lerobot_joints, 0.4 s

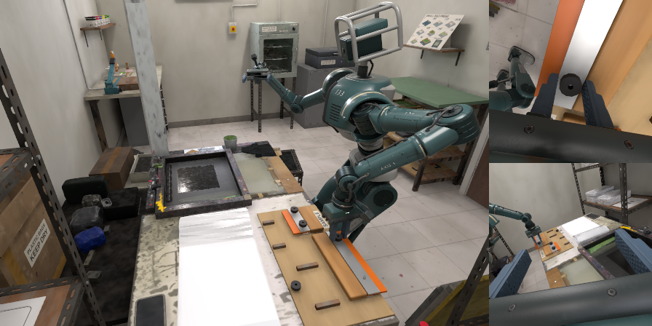R joints 45 41 -1 91 -55 88 -42, 467 -229 375, 7 100 -7, 100 -8 -5, 110. L joints 57 123 -91 126 87 -57 -63, 174 508 46, 0 1 -100, 92 40 1, 32. Torso joints 364. Base. Camera 406 1254 701, 7 -88 -47, -100 -7 -2
{"right_j1.pos": 44.9, "right_j2.pos": 41.0, "right_j3.pos": -1.2, "right_j4.pos": 91.4, "right_j5.pos": -54.7, "right_j6.pos": 88.1, "right_j7.pos": -41.7, "right_grip.pos": 100, "left_j1.pos": 57.2, "left_j2.pos": 122.7, "left_j3.pos": -90.9, "left_j4.pos": 125.6, "left_j5.pos": 86.9, "left_j6.pos": -56.5, "left_j7.pos": -62.8, "left_grip.pos": 29, "t1.pos": 364.0, "forward.pos": 0.0, "left.pos": 0.0, "turn_left.pos": 0.0}

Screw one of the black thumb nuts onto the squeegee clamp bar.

{"right_j1.pos": 44.7, "right_j2.pos": 41.0, "right_j3.pos": -1.2, "right_j4.pos": 91.4, "right_j5.pos": -54.7, "right_j6.pos": 88.1, "right_j7.pos": -41.9, "right_grip.pos": 100, "left_j1.pos": 58.2, "left_j2.pos": 122.5, "left_j3.pos": -91.6, "left_j4.pos": 125.4, "left_j5.pos": 86.5, "left_j6.pos": -57.0, "left_j7.pos": -7.7, "left_grip.pos": 29, "t1.pos": 365.3, "forward.pos": 0.2, "left.pos": 0.1, "turn_left.pos": 0.0}
